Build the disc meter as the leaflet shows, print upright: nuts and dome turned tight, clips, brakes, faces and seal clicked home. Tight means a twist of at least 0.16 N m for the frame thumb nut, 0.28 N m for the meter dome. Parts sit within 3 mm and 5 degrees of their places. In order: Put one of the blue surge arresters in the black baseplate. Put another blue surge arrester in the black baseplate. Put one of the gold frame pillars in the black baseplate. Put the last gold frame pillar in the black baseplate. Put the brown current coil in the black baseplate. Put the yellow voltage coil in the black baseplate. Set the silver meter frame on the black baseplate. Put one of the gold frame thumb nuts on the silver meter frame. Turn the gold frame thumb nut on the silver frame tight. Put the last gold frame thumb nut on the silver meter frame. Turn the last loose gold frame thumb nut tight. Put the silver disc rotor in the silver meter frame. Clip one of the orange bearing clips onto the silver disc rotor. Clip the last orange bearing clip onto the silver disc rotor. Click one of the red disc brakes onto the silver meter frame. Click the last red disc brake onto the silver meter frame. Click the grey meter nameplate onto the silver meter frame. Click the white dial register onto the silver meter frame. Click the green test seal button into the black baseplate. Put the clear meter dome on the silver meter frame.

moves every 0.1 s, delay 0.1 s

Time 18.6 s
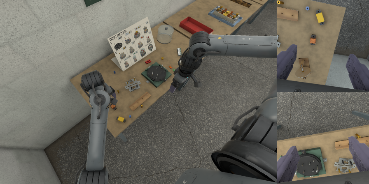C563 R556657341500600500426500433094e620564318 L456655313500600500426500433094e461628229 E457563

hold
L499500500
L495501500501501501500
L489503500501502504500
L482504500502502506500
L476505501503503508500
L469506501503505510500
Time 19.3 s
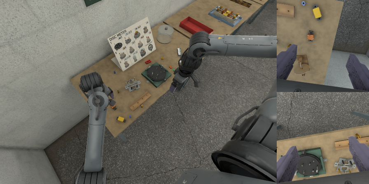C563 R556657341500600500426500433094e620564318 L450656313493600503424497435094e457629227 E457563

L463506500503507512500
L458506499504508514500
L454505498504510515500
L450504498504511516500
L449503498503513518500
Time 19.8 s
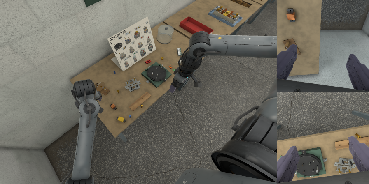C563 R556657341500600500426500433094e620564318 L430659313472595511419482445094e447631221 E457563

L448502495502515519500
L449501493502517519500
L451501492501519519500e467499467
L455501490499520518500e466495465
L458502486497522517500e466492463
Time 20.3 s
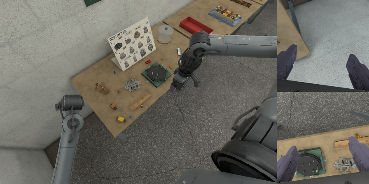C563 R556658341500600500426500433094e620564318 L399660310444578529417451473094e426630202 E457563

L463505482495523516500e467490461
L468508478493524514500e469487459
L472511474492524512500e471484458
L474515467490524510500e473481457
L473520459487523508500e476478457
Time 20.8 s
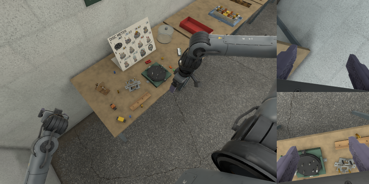C563 R556657341500600500426500433094e620564318 L380664298442566547431429516094e409622180 E457563

L471524451486520505500e478474458
L469526442484518502500e481471458
L468526432483516500500e484469459
L470524425483513497500e488468460
L474521420483511495500e491468462
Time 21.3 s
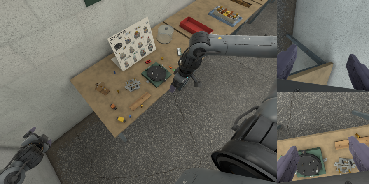C563 R556657341500600500426500433094e620564318 L364678266455577545449437558094e399606156 E457563

L479516417483508493500e495469463
L484511415484506491500e498470466
L488506415485504490500e500469468
L493502417486502490500e503471470
L498498422488500489500e505474473
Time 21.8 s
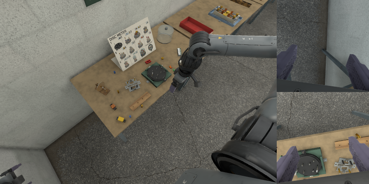C563 R556657341500600500426500433094e620564318 L354684219473593523450465580094e398589137 E457563

L502495428490499489500e506476476
L505493435491498490500e507479479
L507491442492497491500
L508491451494497492500
L508491459495497492500
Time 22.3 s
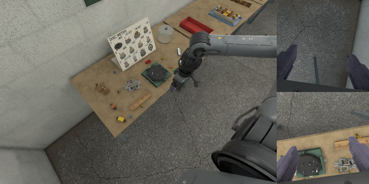C563 R556658341500600500426500433094e620564318 L356681182491599506443490582094e403577124 E457563

L507492467496497494500
L506494475497498495500
L505496483498498497500
L502497492499499499500
hold
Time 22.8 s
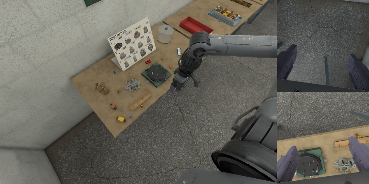C563 R556657341500600500426500433094e620564318 L360677167499600500439499579094e405573121 E457563

hold
hold
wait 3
R500502500500499500500
R500503499499497501500
R500504499499496502500e503510497
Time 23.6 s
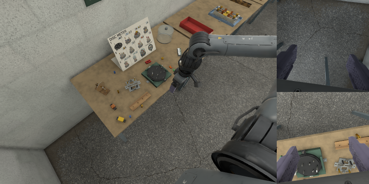C563 R556658341500600500427500432094e621565317 L359677167500600500439500580094e405573121 E457563

R499506498498496502500e502508498
R498508497498494502500e501508499
R497510496498493503500e501512499
R495511496498492504500e502513496
R493513495497490504500e501516498 Le500499500
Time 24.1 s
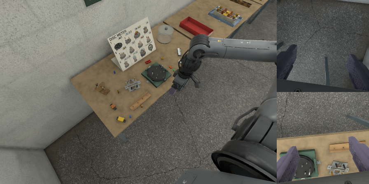C563 R555662339495600496435494424094e622570316 L359677167500600500439500580094e405573121 E457563

R491514494497488505500
R486515493497485506500e497521500
R484516491497484506500e496524500
R481516490498483506500e493522502
R478516490498482506500e490521504
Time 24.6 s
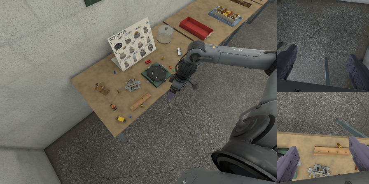C563 R549670336488599489455484412094e621579316 L360677167500600500439500580094e405572121 E457563

R474516489498480507500e488521505
R471515488499478508500e484520507
R469514487500477508500e482519508
R468512488501476508500e479517509
R466510488501474507500e475513512
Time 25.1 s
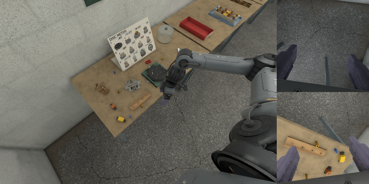C563 R532679329480596479501479402094e611593320 L360677167500600500439500580094e405572121 E457563

R466509489502473507500e472511513
R467507490503473507500e472508513
R469506491504472506500e470505513
R470504494506471506500e469501513
R472502496506471505500e469497513
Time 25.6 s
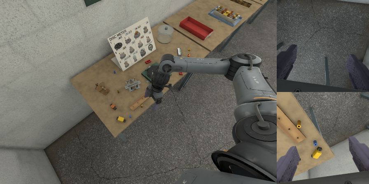C563 R514683323481595474553488416094e594597328 L360677167500600500439500580094e405572121 E457563

R475501499506472504500e469494513
R478500502507473503500e469489513
R481499505508474502500e471488511
R483497508508475502500e472485510
R486497510508476501500e475485508
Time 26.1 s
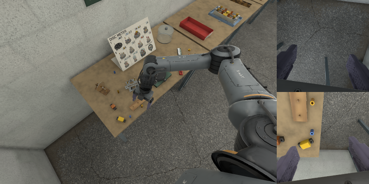C563 R501683324488597478589501454094e577591335 L359677167500600500439500580094e405572121 E457563

R489496513509478500500e476484507
R491495514508480499500e478483506
R493494516508482498500e479482505
R494493515507484498500e483485503
R495494514506486498500e486486502
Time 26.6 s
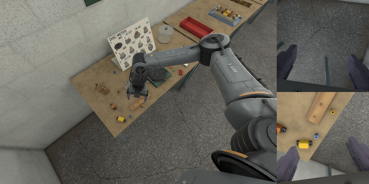C563 R496681332496599490600504493094e565582338 L359677167500600500439500580094e405572121 E457563

R497495514506488498500e488486502
R498494512505490499500e490487502
R499495510504493499500e494490501
R499497507503495499500e496495500
R499498504e498498500
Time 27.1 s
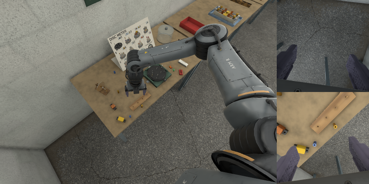C563 R495678338499600499599501512094e561576338 L360677167500600500439500580094e405572121 E457563

Re499499500
R501500500
R500500500500500500500
hold
hold
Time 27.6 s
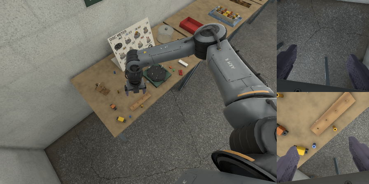C563 R494678339500600500599500514094e560576338 L360678167500600500439500580094e405573121 E457563

B501497500
B503491500
R501500501 B505484500
B507477500
B508471500
B510464500
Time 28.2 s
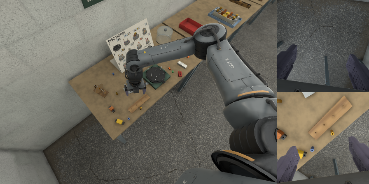C563 R494678339500600500599500514094e560576338 L359678167500600500439500580094e405573121 E457563

B512459500
B514454500
B516449500
B517444501
B517441501
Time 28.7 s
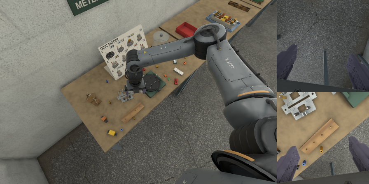C563 R494678339500600500599500514094e562576341 L359678167500600500439500580094e407573124 E457563

B518438500
B519436500
B520434500
B520433500
B520433500
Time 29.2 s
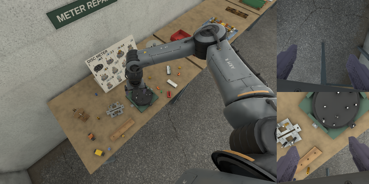C563 R494678339500600500599500514094e562576342 L359678167500600500439500580094e407573124 E457563

B520433500
B519434500
B519436501
B518439501
B518442500
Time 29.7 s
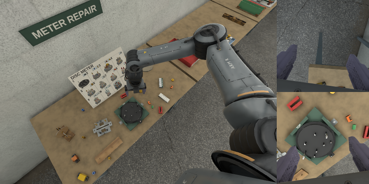C563 R495678339500600500599500514094e560576338 L360678167500600500439500580094e405573121 E457563

B517445500
B515449500
B513454500
B512460500
B510466500
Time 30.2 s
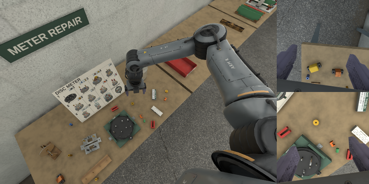C563 R495678339500600500599500514094e561576340 L360678167500600500439500580094e406573123 E457563

B508471500
B506478500
B505485500
B503492500
hold
